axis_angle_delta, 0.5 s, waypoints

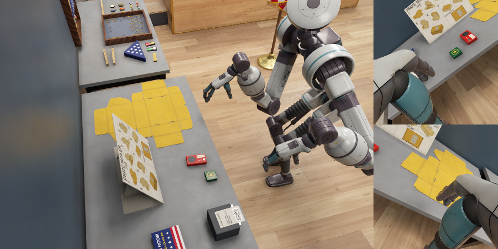R 596 38 134, 1 0 -100, 100 0 1, 119, tips 21 -14 152, 30 130 154, 6 130 155. L 441 594 201, 1 0 -100, -100 0 -1, 119, tips 21 14 152, 30 -130 154, 6 -130 154. Base. Camera 962 1319 1303, -9 -68 -72, -99 15 -2

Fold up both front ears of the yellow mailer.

right position: 0.4 -0.1 -0.3; rotation: 0.37 0.93 0.01 0.4; thumb: 0.0 0.0 0.0; index: 0.0 0.0 0.0
left position: 0.5 -0.1 -0.2; rotation: 0.26 0.97 -0.01 0.5
base: 0.0 -0.1 0.1
